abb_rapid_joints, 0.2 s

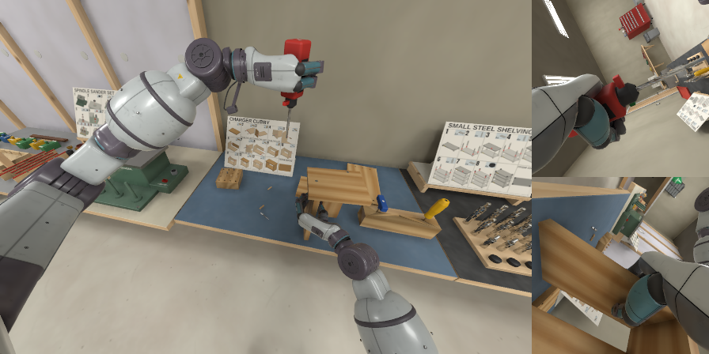R joints 23 21 -20 121 50 -24 -118, 682 -50 934, 100 6 1, -6 100 -2, 11, tips 23 40 153, 35 71 154, 6 72 154. L joints 88 47 -45 112 -51 37 57, 701 4 1353, 70 -71 -2, 70 70 -11, 0, tips 13 -56 141, 27 -38 131, 8 -44 97. Torso joints 473. Base. Head 13 41. Camera 202 18 1443, 74 17 -66, 22 -98 0
T_ROB_R: MoveAbsJ [23.3,21.5,-19.8,120.7,50.0,-23.9,-117.5], vmax, fine, tool0;
T_ROB_R: g_MoveTo 11.4;
T_ROB_R: Set_thumb [23.0,39.6,153.0];
T_ROB_R: Set_index [34.5,71.2,154.0];
T_ROB_R: Set_middle [6.0,71.6,154.3];
T_ROB_L: MoveAbsJ [88.1,46.9,-44.6,112.1,-50.8,36.7,56.6], vmax, fine, tool0;
T_ROB_L: g_MoveTo 0.0;
T_ROB_L: Set_thumb [13.3,-56.3,140.6];
T_ROB_L: Set_index [27.4,-38.1,130.9];
T_ROB_L: Set_middle [7.9,-43.7,97.2];
Set_torso [473.1];
Set_base [0.0,0.0,0.0];
Set_head [12.7,40.9];

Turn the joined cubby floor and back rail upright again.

T_ROB_R: MoveAbsJ [23.9,16.5,-20.5,121.8,38.3,-33.1,-117.9], vmax, fine, tool0;
T_ROB_R: g_MoveTo 0.0;
T_ROB_R: Set_thumb [26.7,77.9,136.3];
T_ROB_R: Set_index [29.2,47.8,143.4];
T_ROB_R: Set_middle [6.6,57.6,147.7];
T_ROB_L: MoveAbsJ [88.4,47.1,-44.7,112.0,-50.7,37.0,57.0], vmax, fine, tool0;
T_ROB_L: Set_thumb [17.4,-74.9,132.8];
T_ROB_L: Set_index [26.8,-34.6,127.8];
T_ROB_L: Set_middle [8.5,-38.5,92.6];
Set_base [-0.1,0.1,0.0];
